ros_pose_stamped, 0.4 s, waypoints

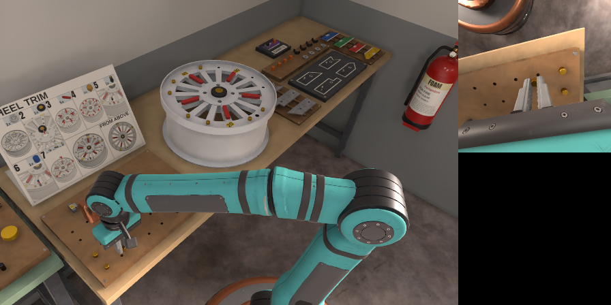R 422 256 36, 1 0 -100, -10 99 0, 11. Base. Camera -105 459 919, 48 -53 -70, -69 -72 8
pose: {position: {x: 0.4216, y: 0.2559, z: 0.0365}, orientation: {x: -0.051, y: 0.999, z: -0.001, w: 0.003}}
gripper: {position: 0.0107}
base: {forward: 0.0000, left: 0.0000, turn_left: 0.000}

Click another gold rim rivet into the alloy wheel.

pose: {position: {x: 0.4496, y: 0.1373, z: 0.1131}, orientation: {x: -0.051, y: 0.999, z: -0.002, w: 0.002}}
gripper: {position: 0.0000}
base: {forward: 0.0002, left: 0.0000, turn_left: 0.000}
